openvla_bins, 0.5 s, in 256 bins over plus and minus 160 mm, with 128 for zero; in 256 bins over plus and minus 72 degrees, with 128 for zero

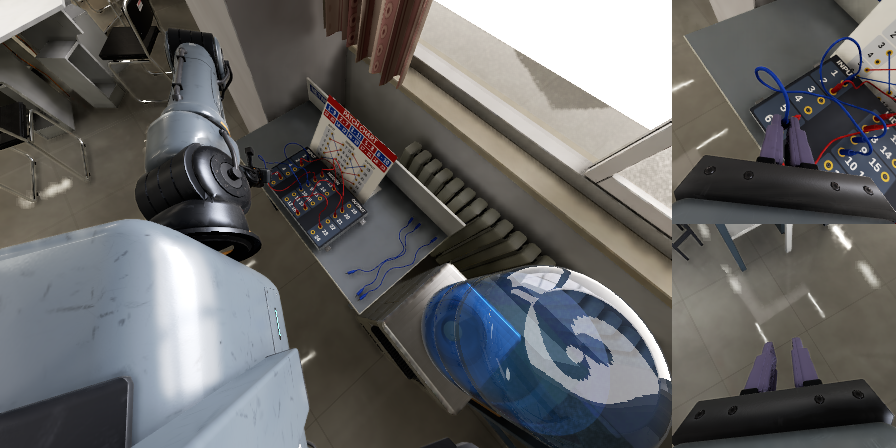R -430 470 809, -51 40 77, -29 -91 28, 24. L -291 -219 950, 8 -32 94, 99 11 -4, 10. Base. Head 74 69. Camera 1745, 0 -36 -93

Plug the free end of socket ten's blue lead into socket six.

128 128 128 128 128 128 65 127 140 160 128 128 128 1 128 128 128 128 128
